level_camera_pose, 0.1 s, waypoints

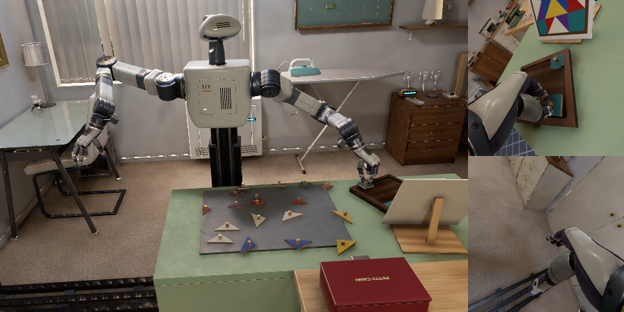R -619 663 1454, 0 100 0, -67 0 -74, 96, tips 15 -12 123, 21 106 124, 4 106 125, -13 107 122, -28 104 102. L 504 769 1389, 0 100 0, -79 0 61, 1, tips 15 -35 124, 16 -58 126, 7 -44 71, -10 -41 63, -21 -39 57. Base. Camera 1684, -2 42 91, 100 4 0
R345666614500600500433500426096t500500500i500500500m500500500r500500500l500500500 L626692597500600500421500561001t500500500i500500500m500500500r500500500l500500500 B500500500

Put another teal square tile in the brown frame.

L626695597500600500421500561000t501496499i501505499l500500501
